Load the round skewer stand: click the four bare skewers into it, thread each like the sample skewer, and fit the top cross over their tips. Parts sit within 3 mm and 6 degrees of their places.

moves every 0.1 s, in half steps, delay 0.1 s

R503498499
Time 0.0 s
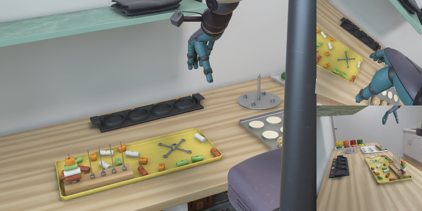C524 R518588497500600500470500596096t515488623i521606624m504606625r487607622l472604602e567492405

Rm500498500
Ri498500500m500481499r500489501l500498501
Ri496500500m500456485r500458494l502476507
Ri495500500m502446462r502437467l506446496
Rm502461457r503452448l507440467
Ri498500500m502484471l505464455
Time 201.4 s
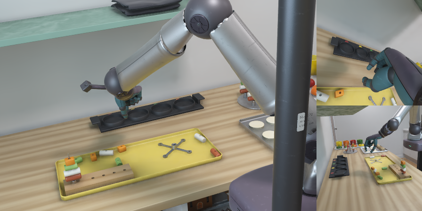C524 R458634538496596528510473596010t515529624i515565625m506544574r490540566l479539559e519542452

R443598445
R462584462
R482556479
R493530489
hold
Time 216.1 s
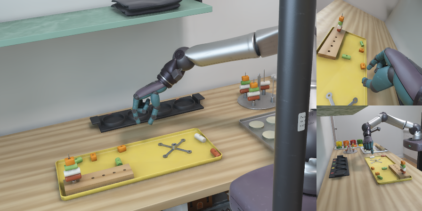C524 R472640534484597480401483496012t515528624i515566625m507544574r490540566l478539559e586576515

R389554416499462496500
R416564435499472496500
R445564456501482498500
R474548476
R491528489500496500500
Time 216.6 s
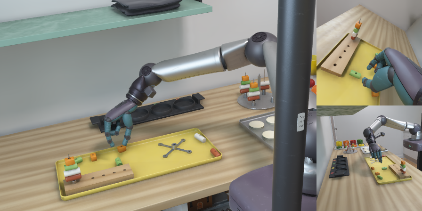C524 R452651519493597477404487474012t515528624i515566625m507544574r490540566l478539559e564584518

hold
hold
R501498498
hold
hold
hold
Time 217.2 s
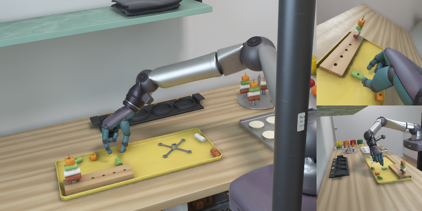C524 R450654518493597477405487472012t515528624i515566625m507544574r490540566l478539559e562587519

R504498499
hold
hold
Re503510503
hold
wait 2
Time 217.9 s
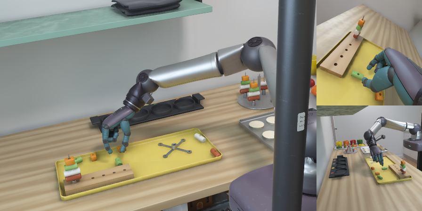C524 R451654518493597477405487472012t515528624i515566625m507544574r490540566l478539559e562587519

R502496501
R505500491
R510508478
R512518470499498502500
R511526474
R508532484
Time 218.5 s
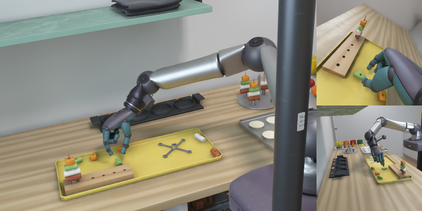C524 R451655516493597477405486472012t515528624i515566625m507544574r490540566l478539559e563587519

R505532491
R503526497
hold
hold
hold
